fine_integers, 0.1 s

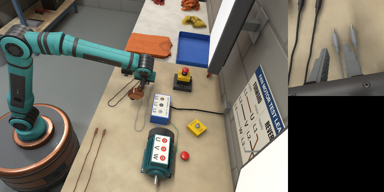R 822 75 59, 9 42 -90, 98 -20 0, 26. Camera 744 -739 837, 6 67 -74, 100 -2 6
82217,7493,5892,-21880,-17832,-4892,2554

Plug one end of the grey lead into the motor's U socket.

82465,8806,3553,-22137,-17562,-4937,2578
